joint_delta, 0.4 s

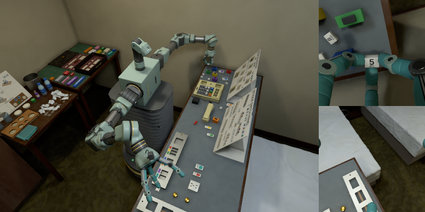R joints 151 82 -112 88 -142 91 -58, 484 -682 438, 76 -44 -49, -64 -63 -44, 142, tips 0 -82 147, 71 41 147, -71 41 147. L joints 90 88 -91 74 -124 108 145, 345 679 70, 0 0 -100, -97 -24 0, 14, tips 0 18 146, 15 -10 146, -8 -5 143. Torso joints 289. Base. Camera 640 -960 1182, -32 62 -71, 91 41 -6

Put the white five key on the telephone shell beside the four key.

Rt500500500m500500500 L508508527603470548213486t500493497i493509496m501501499 B500500500
